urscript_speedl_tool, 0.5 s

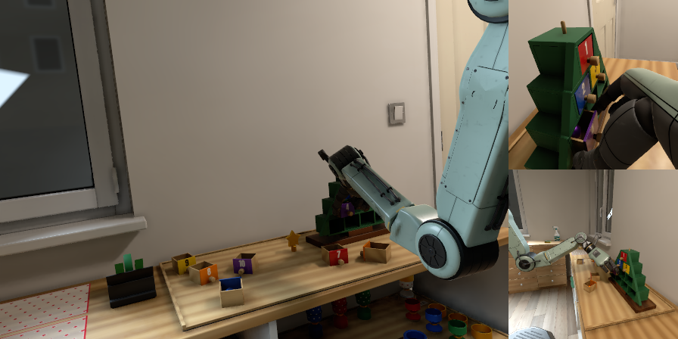R 267 262 1087, -26 77 58, 91 -1 42, 41, tips 19 15 149, 22 98 151, 8 53 79, -14 50 71. Base. Camera 391, -1 10 99, 100 10 0

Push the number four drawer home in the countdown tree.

speedl(in_tool([-0.023, -0.007, -0.026, 0.00, -0.01, 0.00]), a=5)
rq_move(164)
set_thumb([0.000, 0.004, 0.000])
set_index([-0.003, -0.006, -0.001])
set_middle([0.000, -0.002, 0.014])
set_ring([0.001, -0.002, 0.011])
set_base([0.000, 0.000, 0.000])
